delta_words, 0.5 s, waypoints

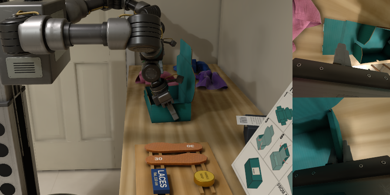R 106 512 1204, 45 89 4, 9 0 -100, 10. L 67 432 1567, 12 93 -34, 6 -35 -93, 0. Base. Camera 538, 0 34 94, 100 1 0

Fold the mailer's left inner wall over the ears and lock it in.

R right 2 down 4 near 1 tipright 1 close 1 L right 10 down 42 away 56 tipnear 5 cw 1 tipleft 5 open 1
